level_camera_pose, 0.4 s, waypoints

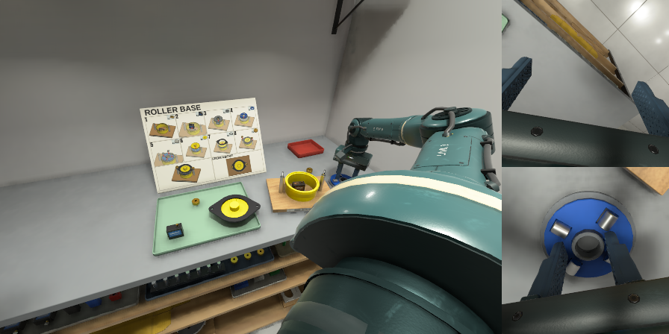R 356 472 599, 0 100 0, -75 0 66, 42. L -372 171 116, 0 100 0, -67 0 -74, 110. Base. Head -48 35. Camera 495, 0 57 82, 100 0 0
R589618400500600500425500566042 L407543279500600500433500426110 B500500500 E500500

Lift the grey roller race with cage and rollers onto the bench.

R588611399500600499425501566045
